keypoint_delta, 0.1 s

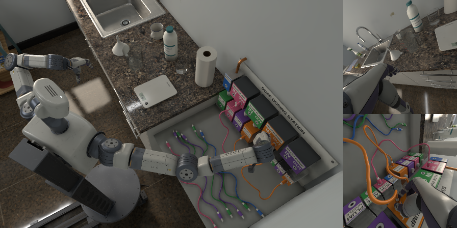R 423 1145 472, 77 63 12, -45 39 80, 3, tips 14 34 124, 16 58 126, 7 45 63, -10 43 56, -22 42 50. L -528 1103 903, 0 100 0, -47 0 -89, 96, tips 15 12 123, 21 -106 124, 4 -106 125, -13 -107 122, -28 -104 102. Base. Camera 1375, -4 87 50, 100 4 0

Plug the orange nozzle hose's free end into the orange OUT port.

R501502501502498496498502504t500497500i499503500m500500500r500500500l500500500 L502500501499501499499501499 B500500500
